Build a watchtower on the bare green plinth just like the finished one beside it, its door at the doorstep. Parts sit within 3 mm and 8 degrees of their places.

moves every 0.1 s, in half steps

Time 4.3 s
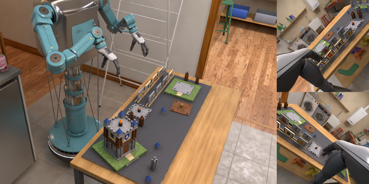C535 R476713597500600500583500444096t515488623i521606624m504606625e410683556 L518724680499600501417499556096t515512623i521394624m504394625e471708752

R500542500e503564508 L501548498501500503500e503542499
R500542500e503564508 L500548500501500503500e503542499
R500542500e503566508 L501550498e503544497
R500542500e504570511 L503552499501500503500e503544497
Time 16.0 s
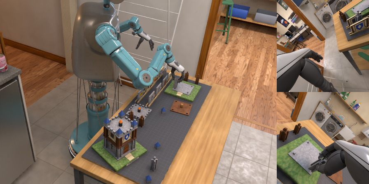C535 R581741628502600502592499460016t515531624i524563625m506562625e523713576 L531742736496600500401496491096t515512623i521394624m504394625e451725763

R500512500
R500510500
R500510500
R500510500
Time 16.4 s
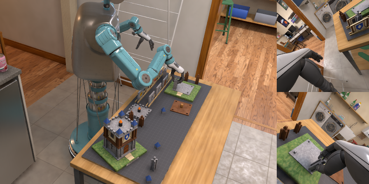C535 R581743628502600502592499460016t514531624i524562625m506562625e522714576 L531742736496600500401496491096t515512623i521394624m504394625e451725763

R501508498
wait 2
Rt501510497i499495498m500496498
Rt500503499i500498499m500499499
Rt500499500i500501500m500501500
Rt500499500i500502500m500502500
Rt500499500i500502500m500502500
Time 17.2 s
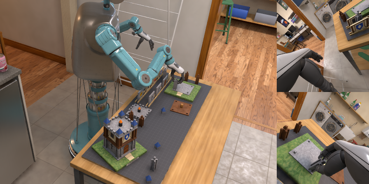C535 R582743628502600502592499460019t514529624i524563625m506563625e522714576 L531742736496600500401496491096t515512623i521394624m504394625e451725763

Rt500498500i500503500m500503500
Rt500495500i500505500m500505500
Rt501494500i500506500m500506500
Rt501496500
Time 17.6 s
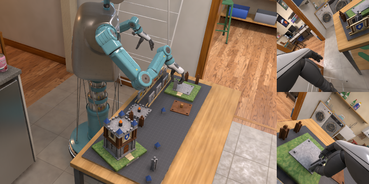C535 R582744627501600502592499460028t514525625i524568625m506568625e522715575 L531742736496600500401496491096t515512623i521394624m504394625e451725763

hold
hold
hold
R499498502
R500492504498498504500
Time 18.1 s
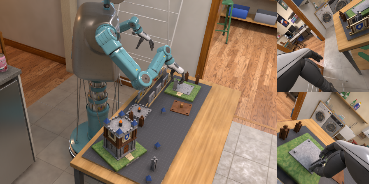C535 R581743628501600502592500460032t515523624i524570625m506570625e522715576 L531742736496600500401496491096t515512623i521394624m504394625e451725763

R499480506496494505500
R495458515497482503500
R492440527499470502500e522472495
R488448536500456500500
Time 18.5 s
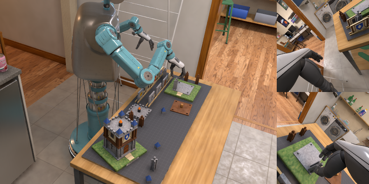C535 R580734632499600500597501475032t515523624i524570625m506570625e525711576 L531742736496600500401496491096t515512623i521394624m504394625e451725763

R484470545500444500500
R482492549502438501500
R484504550502438501500
R484510550502440501500
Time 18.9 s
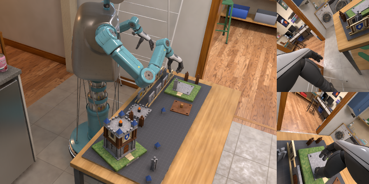C535 R577733642499600500598501519032t515523624i524570625m506570625e526709574 L531742736496600500401496491096t515512623i521394624m504394625e451725763

R484510550502440501500
R484508550502440501500
R482510549500440500500
R482510549501440498500
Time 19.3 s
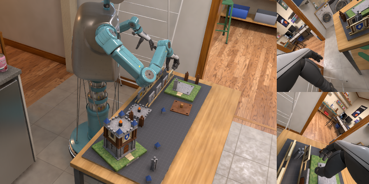C535 R573735653499600499580501560032t515523624i524570625m506570625e527708574 L531742736496600500401496491096t515512623i521394624m504394625e451725763

R484510550503438499500
R483510552502438501500
R481510551502438501500
R482510549502438501500
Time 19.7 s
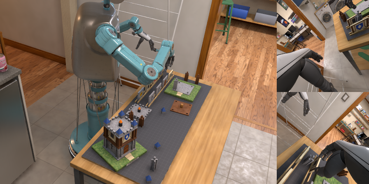C535 R569737663499600500546500589032t515523624i524570625m506570625e529706578 L531742736496600500401496491096t515512623i521394624m504394625e451725763

R485510546500444500500
R489508533500460500500
R493504519501476498500
R497502507
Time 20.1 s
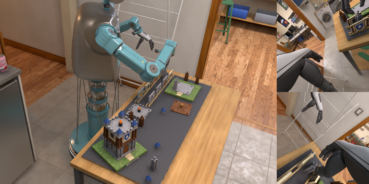C535 R567738670500600500521500598032t515523624i524570625m506570625e532704584 L531742736496600500401496491096t515512623i521394624m504394625e451725763

R499502502500496500500
hold
hold
R498512499500502500500
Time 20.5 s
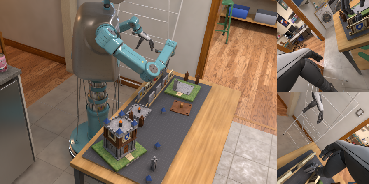C535 R567738670499600500520500598032t515523624i524570625m506570625e532704584 L531742736496600500401496491096t515512623i521394624m504394625e451725763

R496528500
R496544500
R500550500
R500540500
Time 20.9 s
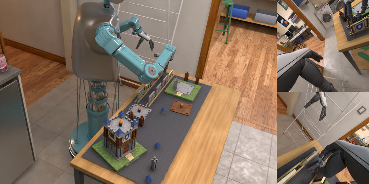C535 R567748670499600500521500598032t515523624i524570625m506570625e530708584 L531742736496600500401496491096t515512623i521394624m504394625e451725763

R500522500e497502497
R500508500
hold
hold
Rt500506500i500496500m500495500
